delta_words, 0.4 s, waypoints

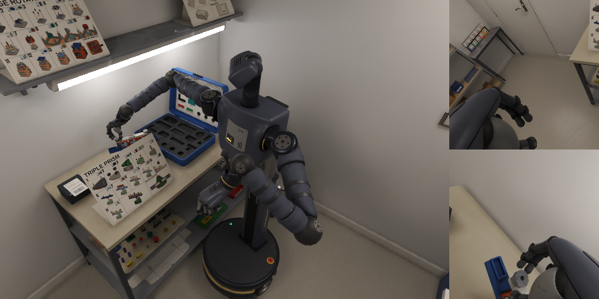R -585 983 1269, 1 100 0, -92 1 40, 33, tips 15 23 124, 24 71 125, 6 71 125, -10 40 66, -21 39 60. L -32 803 634, 0 100 0, 93 -1 38, 21, tips 15 -29 125, 24 -65 125, 7 -65 125, -10 -41 66, -21 -39 60. Base. Camera 1192, 1 64 77, 100 -2 0

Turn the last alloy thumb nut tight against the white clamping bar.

R away 2 ccw 40 open 1t500500500i500500500m500501499r500500500l500500498 L right 0 tipaway 0 open 1t500500500i500500499m500500500l499500499 B500500500
